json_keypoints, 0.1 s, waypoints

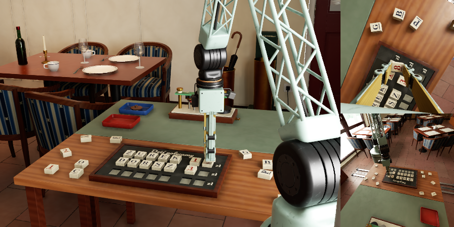R 361 -470 79, 0 -2 -100, -31 95 -2, 43. Base. Camera 79 854 690, 29 -90 -33, -95 -30 -2
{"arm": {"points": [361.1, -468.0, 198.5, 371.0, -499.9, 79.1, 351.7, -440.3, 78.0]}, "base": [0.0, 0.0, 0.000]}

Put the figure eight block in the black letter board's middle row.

{"arm": {"points": [368.9, -433.0, 195.5, 371.5, -459.7, 75.5, 366.9, -406.0, 75.6]}, "base": [0.6, 0.0, 0.000]}
